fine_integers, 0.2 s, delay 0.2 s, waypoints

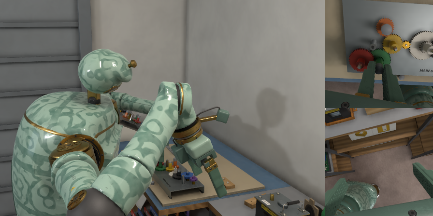R 399 -293 316, 39 14 -91, 34 -94 0, 110. L 291 399 95, 1 0 -100, 18 -98 0, 14. Base. Camera 292 -1085 680, 0 97 -24, 100 0 0
39883,-29277,31578,-29590,-5199,-6373,11000,29104,39897,9505,31274,2830,80,1369,0,0,0

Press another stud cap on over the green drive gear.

39931,-29251,31552,-29596,-5199,-6368,11000,29047,39852,8970,31275,2830,81,7,-5,26,2
